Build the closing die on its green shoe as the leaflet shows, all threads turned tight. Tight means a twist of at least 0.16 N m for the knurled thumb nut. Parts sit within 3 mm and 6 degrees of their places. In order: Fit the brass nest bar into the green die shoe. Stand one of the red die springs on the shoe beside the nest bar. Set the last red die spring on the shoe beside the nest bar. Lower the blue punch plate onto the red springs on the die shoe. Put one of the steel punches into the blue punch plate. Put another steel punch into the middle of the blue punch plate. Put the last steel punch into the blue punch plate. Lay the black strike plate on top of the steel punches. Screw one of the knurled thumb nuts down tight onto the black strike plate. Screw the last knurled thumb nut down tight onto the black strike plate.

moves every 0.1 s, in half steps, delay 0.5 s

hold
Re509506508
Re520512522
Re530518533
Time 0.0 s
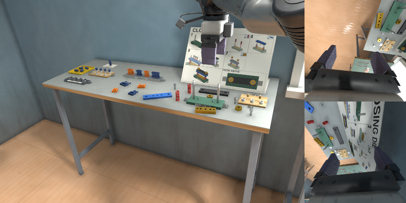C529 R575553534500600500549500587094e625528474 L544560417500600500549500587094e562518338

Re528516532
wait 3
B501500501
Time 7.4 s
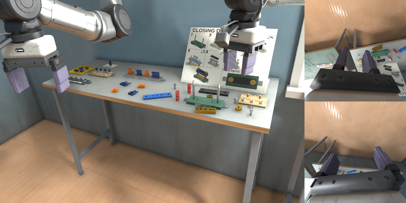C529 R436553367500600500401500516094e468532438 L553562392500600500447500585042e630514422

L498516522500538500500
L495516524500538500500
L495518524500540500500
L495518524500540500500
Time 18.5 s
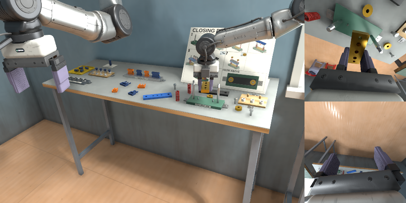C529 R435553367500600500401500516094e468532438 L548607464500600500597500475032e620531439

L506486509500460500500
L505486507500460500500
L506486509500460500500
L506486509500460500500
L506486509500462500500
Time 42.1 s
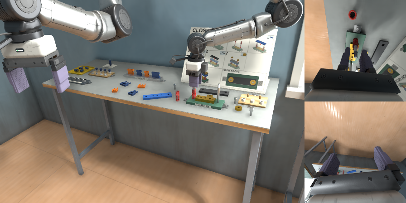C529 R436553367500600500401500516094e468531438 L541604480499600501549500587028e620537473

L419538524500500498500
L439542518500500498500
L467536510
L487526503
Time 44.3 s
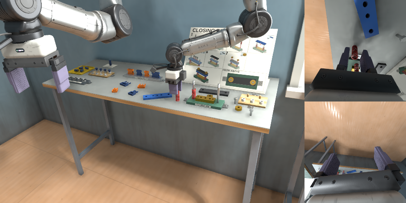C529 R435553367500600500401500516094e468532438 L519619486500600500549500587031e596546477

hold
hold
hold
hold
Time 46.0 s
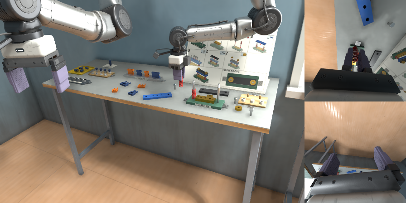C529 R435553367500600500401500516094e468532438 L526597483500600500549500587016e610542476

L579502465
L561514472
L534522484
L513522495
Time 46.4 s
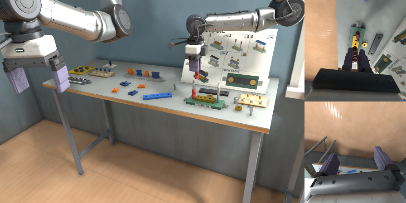C529 R436553367500600500401500516094e468532438 L545590475500600500549500587016e629533470

L502514498
L500504500
hold
hold
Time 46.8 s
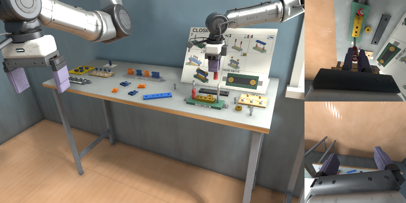C529 R436553367500600500401500516094e468532438 L560591469500600500549500587016e640524466

hold
hold
hold
L500502500
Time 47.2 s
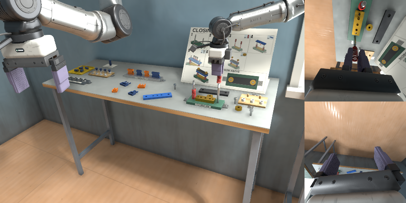C529 R436553367500600500401500516094e468532438 L561593468500600500549500587016e640524466

L500506500
L500510500
L500516500
L500526500
L500538500
L500552500e487512495
L500562500
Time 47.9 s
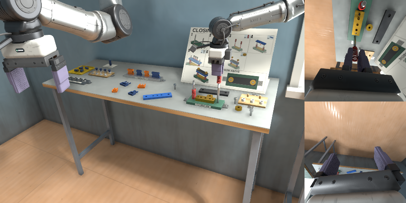C529 R436553367500600500401500516094e468532438 L561594469500600500549500587016e639524466

L498566498
L500560500
L500546500
L500530500
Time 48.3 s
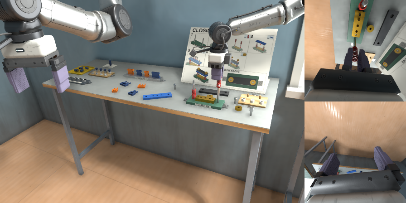C529 R436553367500600500401500516094e468532438 L561601469500600500549500587016e637526466

L500516500
L500508500
hold
hold
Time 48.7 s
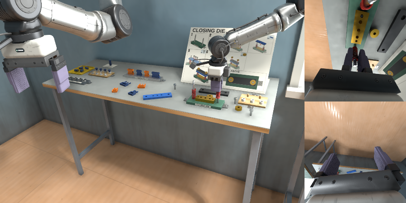C529 R435553367500600500401500516094e468532438 L561614468500600500549500587016e633530466

L500502500500500500512
hold
hold
hold
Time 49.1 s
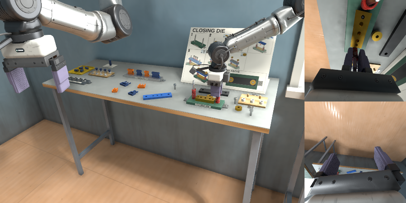C529 R436553367500600500401500516094e468532438 L561617468500600500549500587016e632530467

hold
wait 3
L500484500
L502464500
L502434500
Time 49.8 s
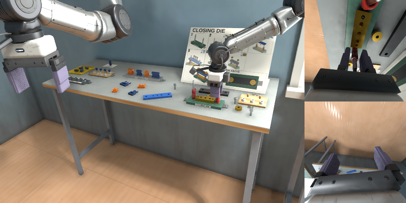C529 R436553367500600500401500516094e468532438 L561617468500600500549500587028e632530467

L500410502
L493398503500494500500
L484400509500486500532
L457424520500482500500
L432454533500482500500
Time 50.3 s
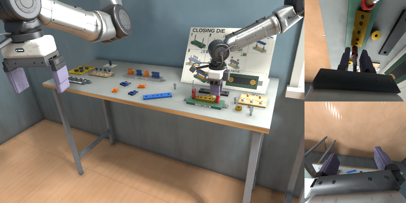C529 R435553367500600500401500516094e468532438 L561612468500600500549500587028e635528466

L412492541500480500500
L407522546500478500500
L407536546498478500500
L407538546500480500500e408542542
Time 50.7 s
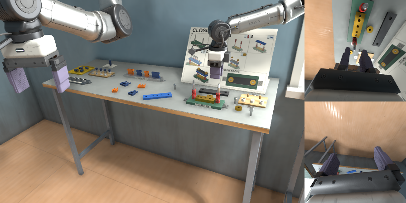C529 R436553367500600500401500516094e468532438 L559591470500600500543500590028e637527468

L407540544500480500500
L407540544500480500500
L407540546500478500500
L407538546500478502500
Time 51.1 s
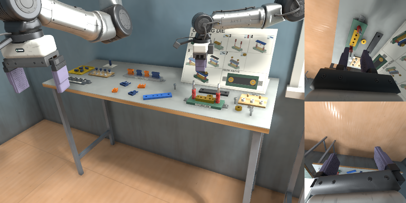C529 R436553367500600500401500516094e468532438 L541591478500600500530500596042e620538478

L409538545500480502500
L414538542500480500500
L432540533500484500500
L452542523500486500500
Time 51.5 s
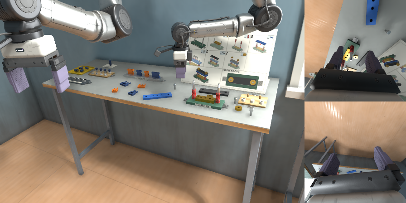C529 R436553367500600500401500516094e468531438 L521600488500600500515500599060e599544487

L477536512502490500500
L491526504
L500514500500498502500
hold
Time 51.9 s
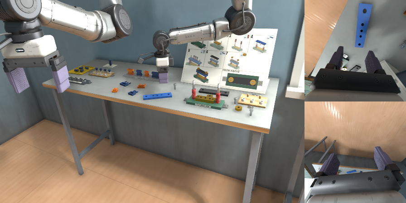C529 R435553367500600500401500516094e468531438 L502608497500600499500501600060e580545495

hold
hold
hold
hold
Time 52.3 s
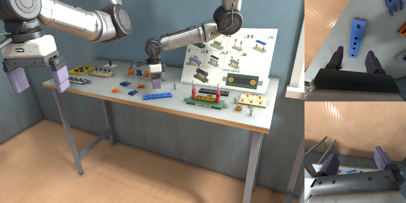C529 R435553367500600500401500516094e468531438 L497615499500600500494500600060e576545496

hold
L498514500500500500490
L498530500
L498548500
L500556498
L500546498
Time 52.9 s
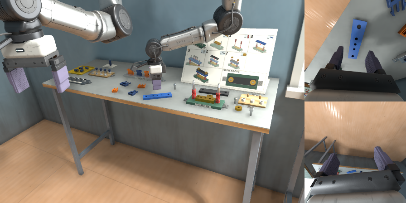C529 R435553367500600500401500516094e468531438 L498615499500600500494500600060e576545496

L500528500
L502516502
L500508500500500500460
L498504500500500500460
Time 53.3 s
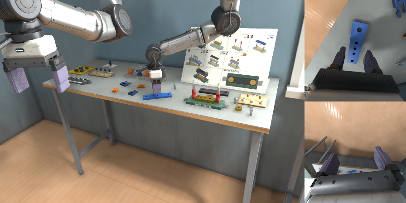C529 R436553367500600500401500516094e468531438 L497624499500600500494500600050e572545495

L498502500500500500460
hold
L500500500500500500460
L500500500500500500463
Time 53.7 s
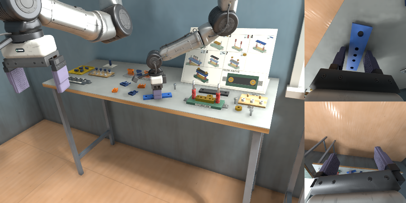C529 R436553367500600500401500516094e468531438 L498629499500600500493500600050e570545494

hold
hold
hold
hold
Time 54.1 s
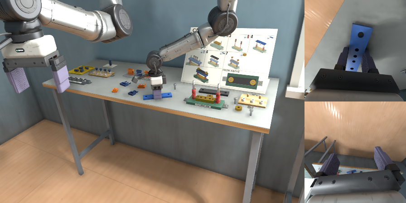C529 R436553367500600500401500516094e468531438 L497629499500600500493500600036e570545494

hold
L500486500500502500500
L502468498500504500500e517502495
L511444496500510500500e536504493
L525426489500516500500
L543420480500520500500
L561424472500522498500
L577436463500524498500
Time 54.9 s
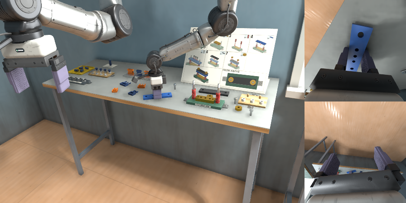C529 R435553367500600500401500516094e468531438 L497627499500600500494500600036e572545494

L586448458500526500500
L590460457500524500500
L593466456500524500500
L593470456500524500500
